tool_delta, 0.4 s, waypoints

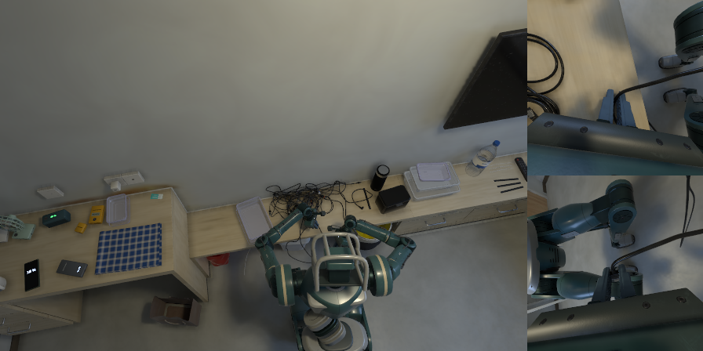R 260 1913 605, -39 74 -55, -19 52 83, 14. L 180 1981 792, 37 92 -12, -29 0 -96, 8. Base. Camera 1998, -6 86 50, 100 7 0

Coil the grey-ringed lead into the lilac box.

R631489465492563453486 L497498500500499499501 B500500500
